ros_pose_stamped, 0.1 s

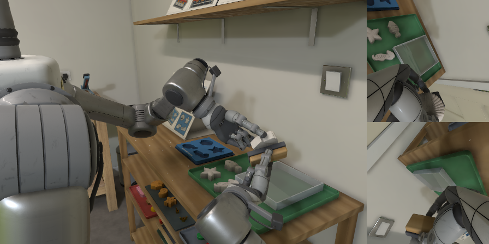R 537 -174 190, 76 27 60, 50 34 -79, 19, tips 15 27 134, 16 77 135, 7 49 68, -11 46 61. L 542 -145 229, 30 -92 -24, -53 -37 76, 31, tips 13 -18 134, 17 -82 135, 7 -49 67, -11 -46 60. Base. Camera 55 -554 480, 51 80 -31, 83 -55 -4
right_pose: {position: {x: 0.5371, y: -0.1736, z: 0.1896}, orientation: {x: -0.346, y: 0.288, z: -0.458, w: 0.767}}
right_gripper: {position: 0.0194}
right_thumb: {thumb_x: 0.0148, thumb_y: 0.0272, thumb_z: 0.1337}
right_index: {index_x: 0.0161, index_y: 0.0769, index_z: 0.1352}
right_middle: {middle_x: 0.0068, middle_y: 0.0488, middle_z: 0.0678}
right_ring: {ring_x: -0.0109, ring_y: 0.0463, ring_z: 0.0606}
left_pose: {position: {x: 0.5415, y: -0.1453, z: 0.2292}, orientation: {x: 0.775, y: -0.139, z: 0.292, w: 0.543}}
left_gripper: {position: 0.0310}
left_thumb: {thumb_x: 0.0133, thumb_y: -0.0181, thumb_z: 0.1336}
left_index: {index_x: 0.0173, index_y: -0.0818, index_z: 0.1355}
left_middle: {middle_x: 0.0068, middle_y: -0.0488, middle_z: 0.0674}
left_ring: {ring_x: -0.0110, ring_y: -0.0464, ring_z: 0.0604}
base: {forward: 0.0000, left: 0.0000, turn_left: 0.000}

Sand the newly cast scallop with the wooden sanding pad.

right_pose: {position: {x: 0.5380, y: -0.1736, z: 0.1898}, orientation: {x: -0.345, y: 0.289, z: -0.458, w: 0.767}}
right_gripper: {position: 0.0040}
right_thumb: {thumb_x: 0.0218, thumb_y: 0.0575, thumb_z: 0.1236}
right_index: {index_x: 0.0206, index_y: 0.0440, index_z: 0.1235}
right_middle: {middle_x: 0.0068, middle_y: 0.0490, middle_z: 0.0685}
right_ring: {ring_x: -0.0109, ring_y: 0.0462, ring_z: 0.0609}
left_pose: {position: {x: 0.5567, y: -0.1561, z: 0.2334}, orientation: {x: 0.775, y: -0.140, z: 0.290, w: 0.543}}
left_gripper: {position: 0.0162}
left_thumb: {thumb_x: 0.0183, thumb_y: -0.0521, thumb_z: 0.1246}
left_index: {index_x: 0.0204, index_y: -0.0475, index_z: 0.1246}
left_middle: {middle_x: 0.0068, middle_y: -0.0481, middle_z: 0.0676}
left_ring: {ring_x: -0.0110, ring_y: -0.0456, ring_z: 0.0611}
base: {forward: 0.0000, left: 0.0002, turn_left: 0.000}
